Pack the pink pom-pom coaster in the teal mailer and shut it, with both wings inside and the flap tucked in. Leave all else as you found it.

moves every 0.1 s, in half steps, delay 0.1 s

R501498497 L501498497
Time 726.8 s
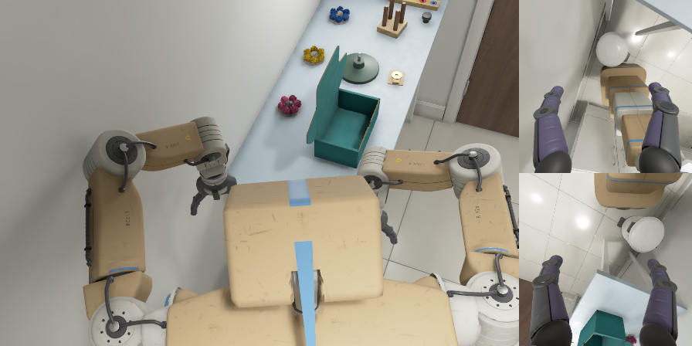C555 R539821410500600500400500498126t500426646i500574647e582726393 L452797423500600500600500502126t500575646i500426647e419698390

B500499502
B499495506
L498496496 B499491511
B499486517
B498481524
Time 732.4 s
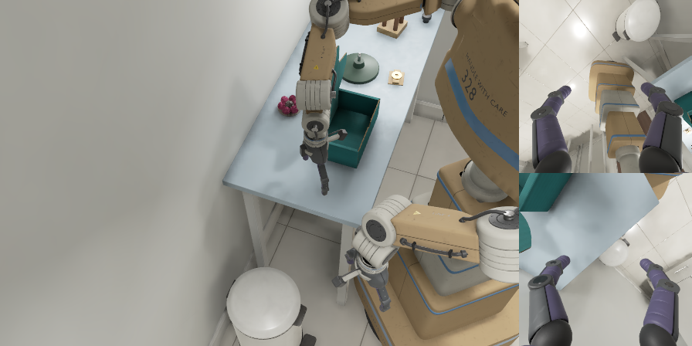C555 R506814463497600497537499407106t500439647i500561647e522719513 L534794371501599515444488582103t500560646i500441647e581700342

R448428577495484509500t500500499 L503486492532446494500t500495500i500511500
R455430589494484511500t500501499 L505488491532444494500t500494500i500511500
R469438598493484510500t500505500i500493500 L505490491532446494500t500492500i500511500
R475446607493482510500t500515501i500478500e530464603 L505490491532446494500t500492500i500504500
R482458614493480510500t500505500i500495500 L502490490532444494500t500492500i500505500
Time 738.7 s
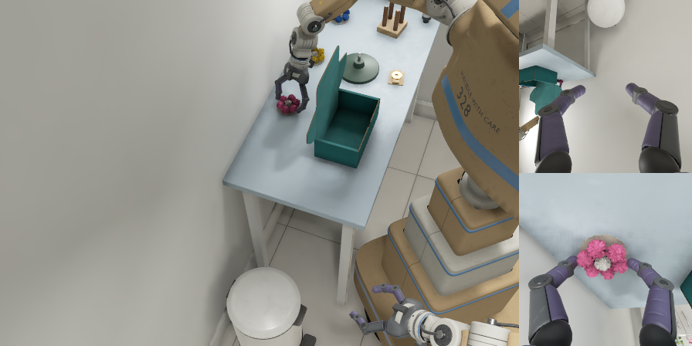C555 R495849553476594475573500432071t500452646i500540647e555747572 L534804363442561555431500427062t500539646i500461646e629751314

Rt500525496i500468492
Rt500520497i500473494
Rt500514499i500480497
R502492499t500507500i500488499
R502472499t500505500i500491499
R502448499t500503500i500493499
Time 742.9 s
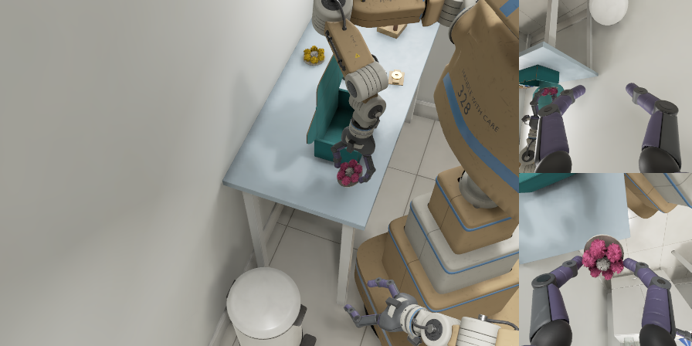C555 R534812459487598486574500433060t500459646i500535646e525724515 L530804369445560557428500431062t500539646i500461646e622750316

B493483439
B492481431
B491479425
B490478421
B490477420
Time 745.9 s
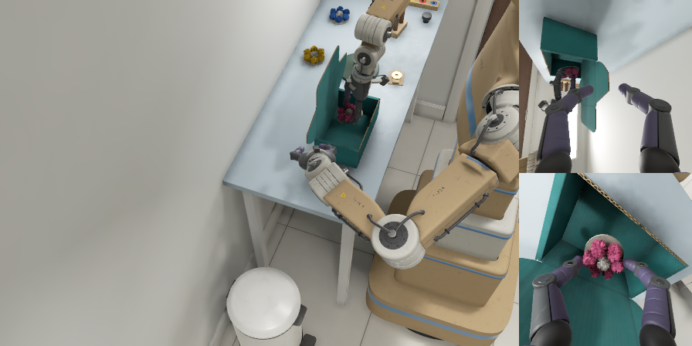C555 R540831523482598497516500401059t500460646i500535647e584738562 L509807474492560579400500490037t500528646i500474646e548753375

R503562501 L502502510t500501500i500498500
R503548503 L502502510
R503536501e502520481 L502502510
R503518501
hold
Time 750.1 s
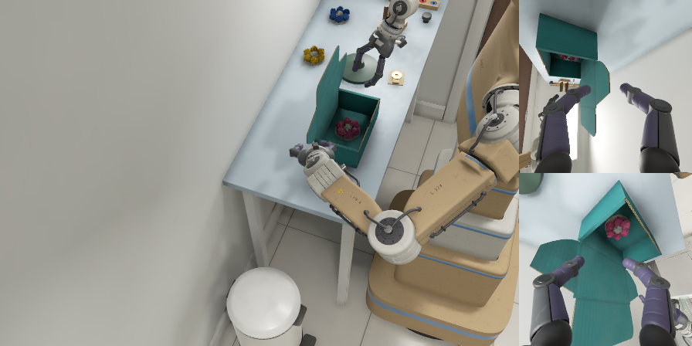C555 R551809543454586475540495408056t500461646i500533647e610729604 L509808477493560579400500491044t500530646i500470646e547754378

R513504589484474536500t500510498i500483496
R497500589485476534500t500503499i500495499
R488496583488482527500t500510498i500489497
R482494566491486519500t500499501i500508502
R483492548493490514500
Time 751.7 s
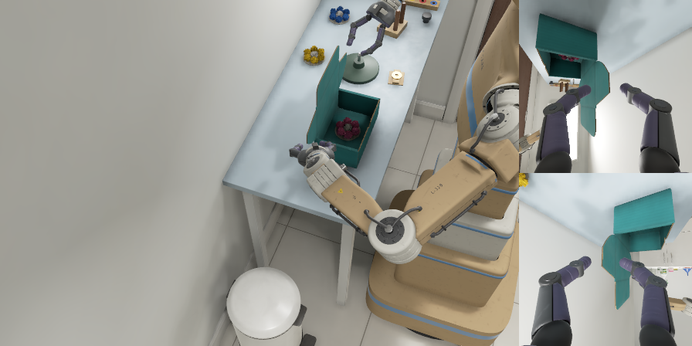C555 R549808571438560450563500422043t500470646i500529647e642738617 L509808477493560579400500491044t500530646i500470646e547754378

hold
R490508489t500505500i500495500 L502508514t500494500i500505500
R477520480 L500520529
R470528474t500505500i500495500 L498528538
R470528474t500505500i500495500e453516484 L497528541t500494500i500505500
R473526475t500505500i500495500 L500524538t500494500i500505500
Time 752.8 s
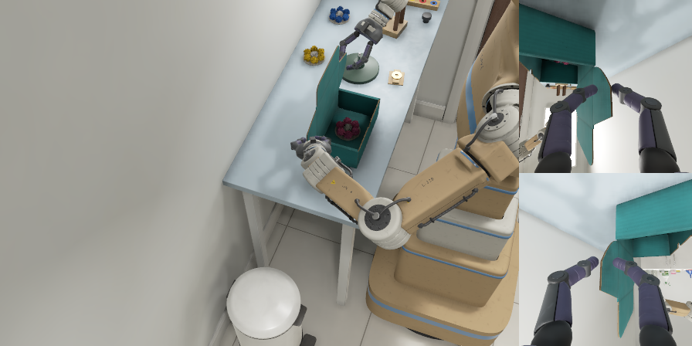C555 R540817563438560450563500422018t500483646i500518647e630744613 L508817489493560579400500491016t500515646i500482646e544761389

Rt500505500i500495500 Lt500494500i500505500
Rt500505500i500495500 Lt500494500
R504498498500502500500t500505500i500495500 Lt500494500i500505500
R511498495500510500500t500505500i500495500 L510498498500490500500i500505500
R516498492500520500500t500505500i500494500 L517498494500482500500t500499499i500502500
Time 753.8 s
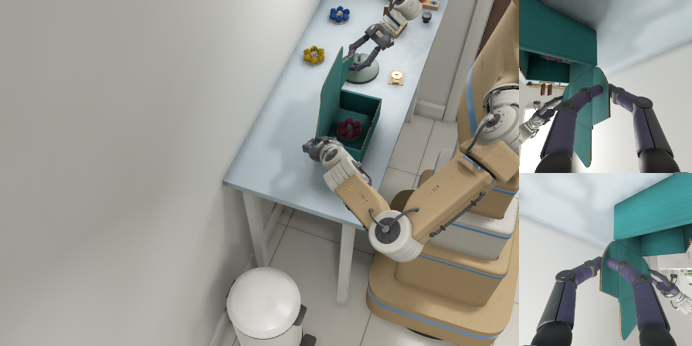C555 R545817560429560463546500411000t500491646i500508646e635746614 L513817488477560577404500472000t500505646i500490646e550765383

R519498465498522505500 L540498510505476502500i500520490
R515498462498522505500 L538498515505478502500
R511498462498522505500 L534498517503478503500
R508498461500522504500 L534498522503478503500
R506498460500522504500 L533498524503478503500
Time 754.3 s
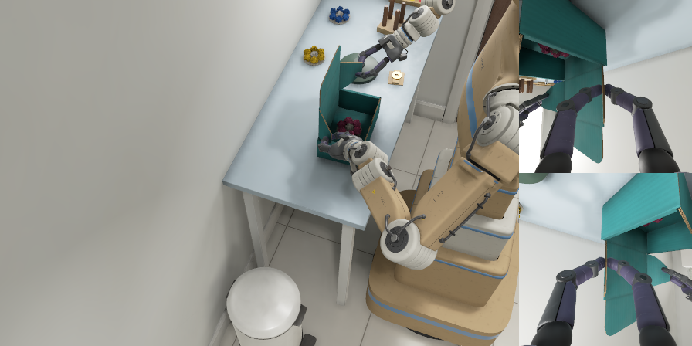C555 R549818552421557478526500404000t500494645i500507646e636754611 L522817490461557572412500452000t500504645i500490645e557772382

R502500457498522505500 L531500528503480503500t500487493i500521489
R498500461498520505500 L528500527506480504500
R496500467501518506500t500512494i500478488e474552453 L523502525506482504500
R498502472502514508500 L518504520504484505500
R500506476500512509500 L517506517505486506500
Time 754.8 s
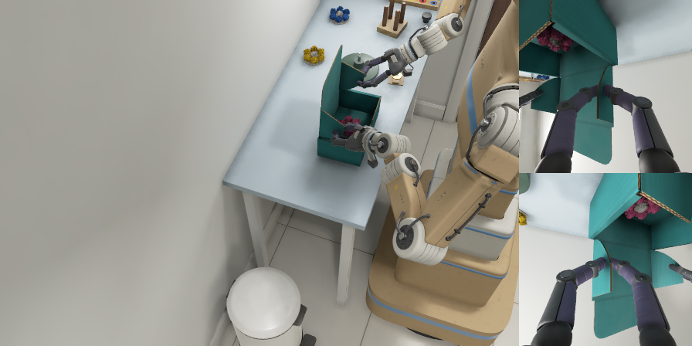C555 R549818543416554495506500400000t500494644i500508647e630770599 L529818496446554565423501436000t500503644i500489646e567786392

R504510480501512511500 L516510510507488510500
R506512484501510513500 L516512506510492511500
R508514488502506514500 L513514500510494511500t500489495i500523488
R509518491503504516500 L513518499510496511500
R512520492503502516500t500511495i500476486 L511520495510498511500e516508501
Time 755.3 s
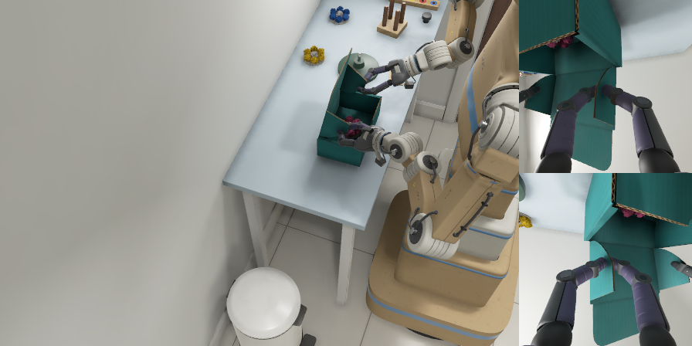C555 R550821541412547502498499400000t500495644i500509647e630779590 L532820498438546563429501429000t500503644i500489646e575791396

R511520495500500515500 L508520494510498511500
R509520496500500515500 L508522494508498512500
R510520498501502513500e523522478 L507522497508498512500
R508518498503502512500e525522477 L507520497507498510500i500524487
R505514497502500510500e520518482 L505516497506500508500
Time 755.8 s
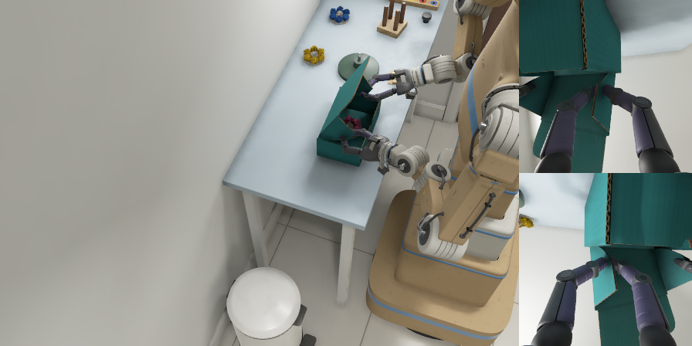C555 R553826540406535504495499400000t500495644i500509647e635786584 L534826496432535565431500427000t500502644i500489646e580793396

R505512497500500509500t500510496i500475485e517514485 L505514496505500506500
R504508498501500506500e516510488 L503510497504500505500
R504504498502500504500e512506492 L504506498502500504500
R504502498501500502500e507504497
L502502499
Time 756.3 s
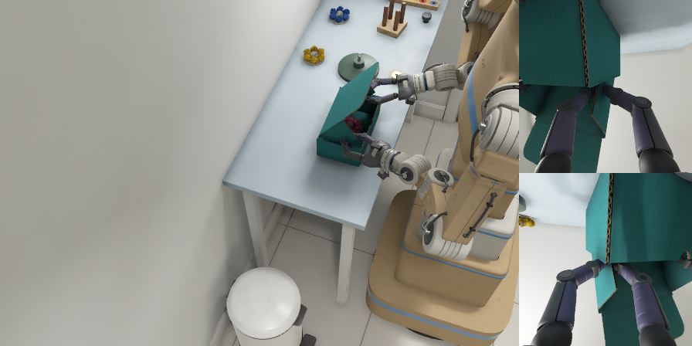C555 R554829541404528506494500400000t500495644i500508647e640789581 L534828495430528565432500427000t500502644i500489646e583794397

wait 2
Rt500507497i500482490
R503498497t500502499i500494498e509502500 Lt500490496i500525486
R505498496t500499500i500501500e514504498
R511498495t500497500i500503500e519504498
R524494489t500495500i500506499e529506495
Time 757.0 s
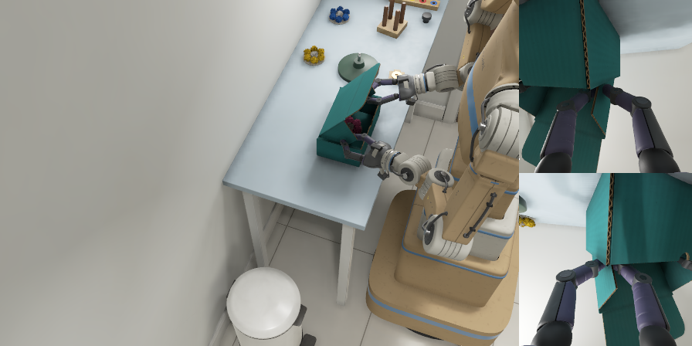C555 R554829540404528506494500400000t500493644i500509647e642790580 L534829495430528565432500427000t500503645i500489646e583794397

R540488486500498500500t500480501i500519499e541508494
R551482487501496497500t500469500i500528499e554502503
R558476497501490493500t500461498i500527500e556486529
R552464531502472481500t500479499
R542452562504456470500t500495500
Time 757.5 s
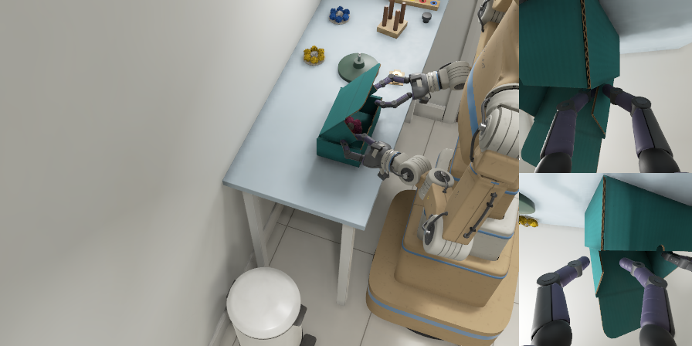C555 R565826538405531502498501400056t500461645i500534647e654790582 L534829495429528565432500427000t500503645i500489646e583794397

R528442569506452466500t500504502
R513440556510454469500t500504501
R501434544513452470500t500502501
R480426529515454471500
R464420517520454471500
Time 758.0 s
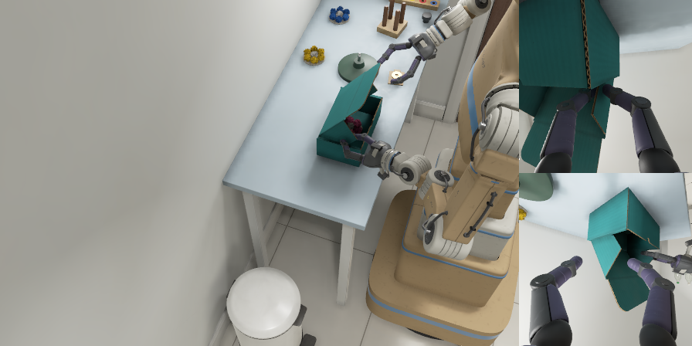C555 R570811551425557468541503409069t500457646i500542647e655747616 L534829495429528565432500427000t500503645i500489646e583794397

R446412507524452471500
R433402503526450470500e367410493
R423408481526452470500 Lt500491496i500526485
R416422451527454472500
R418454419520462477500
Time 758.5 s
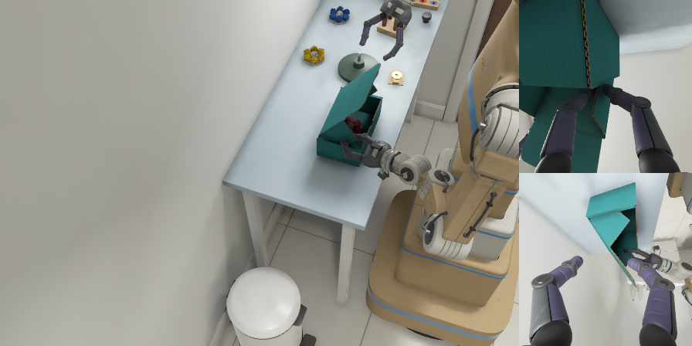C555 R557791551454577456574506433068t500457646i500542647e632730615 L534829495429528565432500426000t500503645i500489646e583794397

R427484399517472483500e355454397
R434504392513478490500e379466391
R436512391511480490500
R445512404509482491500
R454508420508486494500
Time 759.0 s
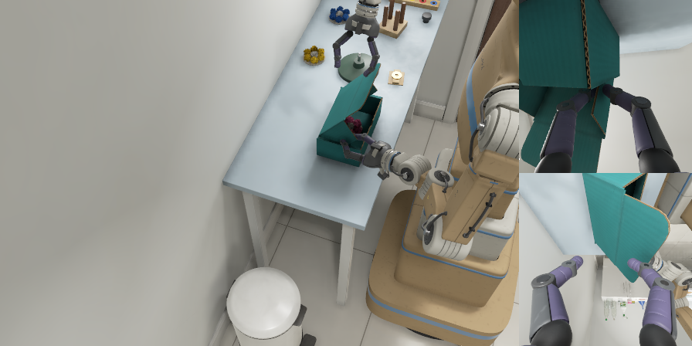C555 R539788526479588458590501456068t500457646i500542647e596719589 L534829495429528565432500427000t500503645i500489646e583794397

R480508448508492503500
R511512471505498511500
R527514487502502510500
R530514493
R527516492501500502500
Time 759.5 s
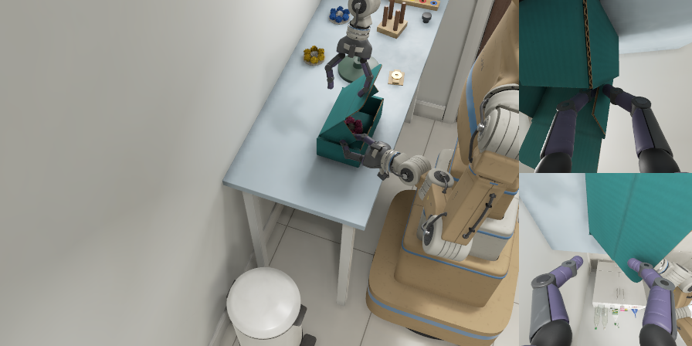C555 R535792514481591462593504463068t500457646i500542647e588719577 L534829495429528565432500427000t500503645i500489646e583794397

R526520490
R524526491
R521530493
R515532495i500503501
R514534496i500505501
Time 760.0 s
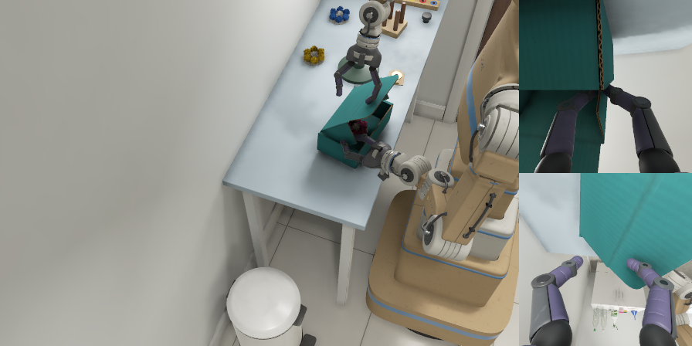C555 R541799511480590462593505462064t500457646i500538646e589724579 L534829495430528565432500427000t500503645i500489646e583794397

R510540498500500500500
R506544499499500498500i500509502
R500546504499500494500i500509502
R494548507498500490500i500508502
R493542508498500490500
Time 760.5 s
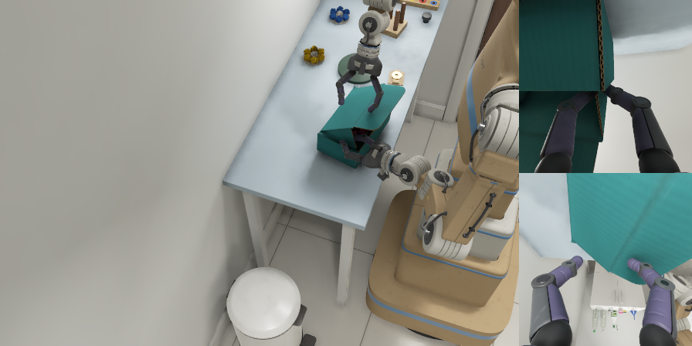C555 R542806510483590460593501462069t500457646i500543646e588729578 L534829495430528565432500427000t500504646i500490646e583794397

R493536508498500492500i500500501
R496524506i500496501
Ri500491501
R503510505i500487501
Ri500485501
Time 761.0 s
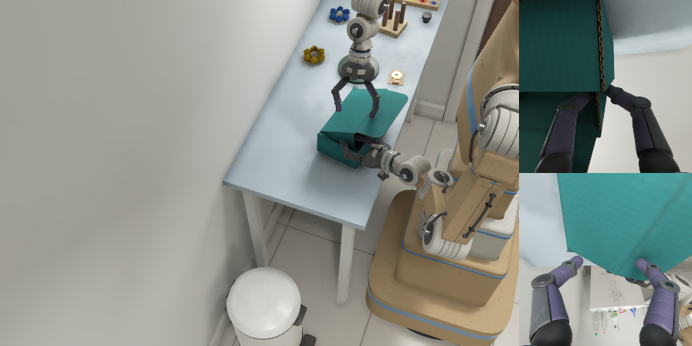C555 R541812511490590457592492462080t500457646i500554646e587733575 L534829495430528565432500427000t500504646i500490646e583794397

Ri500483501
Ri500481501
Ri500480501
Ri500481501
Ri500482500 L502492499
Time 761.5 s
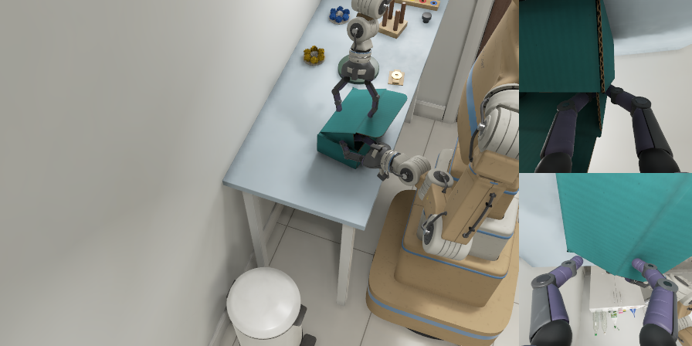C555 R541812511490590457592492462071t500457646i500544646e587733575 L534830495430528565432499427000t500504646i500490646e583794397

hold
Ri500492500 Lt500488494i500524486
R504500498503502503500i500494500
R510488493504506505500i500495501
R516478486504510509500i500497501
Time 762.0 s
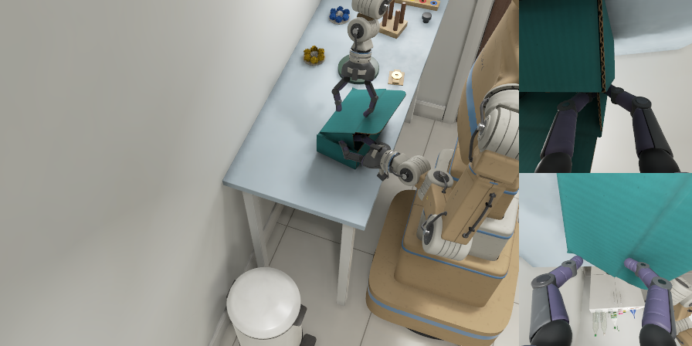C555 R541812511490590458592493462062t500457646i500536646e587733575 L534829495430528565432500427000t500505646i500491645e583794397

R519470480504512509500i500500501
R520468473504514509500i500503500
R520468467504516509500i500507500
R519472465504516509500i500508500
R521480468503514507500
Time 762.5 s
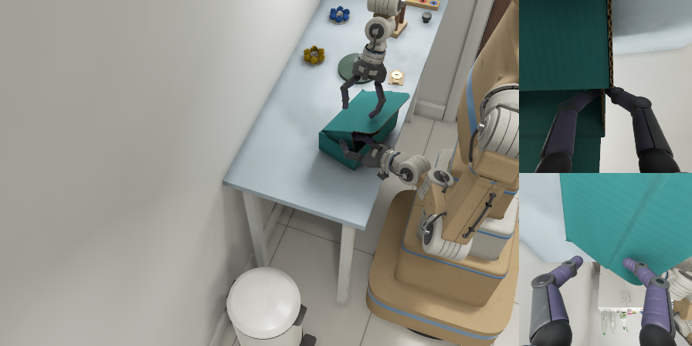C555 R545806505479591463588501452062t500457646i500536647e587730576 L534829495430528565432500427000t500505646i500491645e583794397

R516488477503510505500
R508494490
Ri500502499
hold
Ri500502499
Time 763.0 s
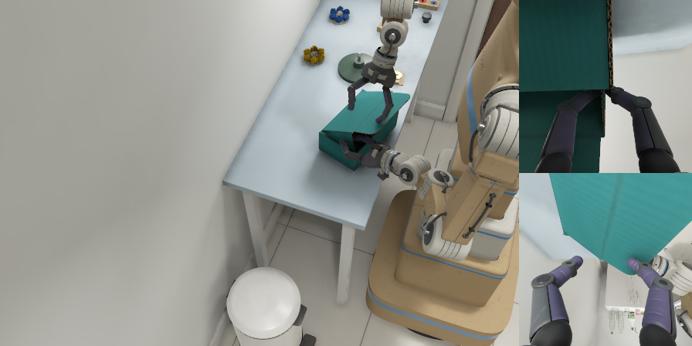C555 R548803501473590467584505445068t500457646i500542646e586729572 L534829495430528565432500427000t500505646i500491645e583794397

Ri500501500
Lt500487493i500522487
R503498503
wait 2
Li500521488
Lt500494497i500511495
Lt500501500i500500501
Lt500502500i500498500
Lt500504500i500496500
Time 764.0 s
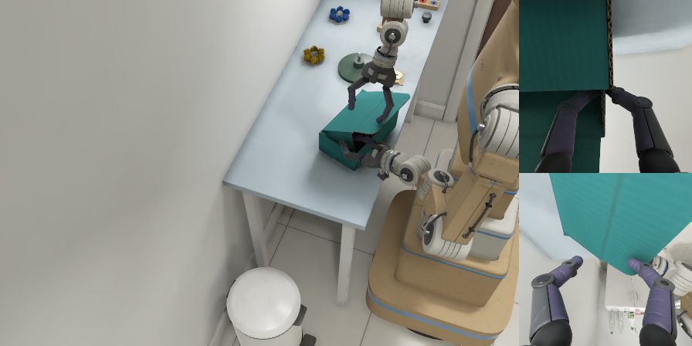C555 R548803501473590467584505445068t500457646i500542646e586729573 L534829495430528565432500427000t500506646i500490646e583794397

Li500496499
Lt500503500
Lt500505500i500499500
Lt500505500i500501501
R501494502i500501501 Li500500501
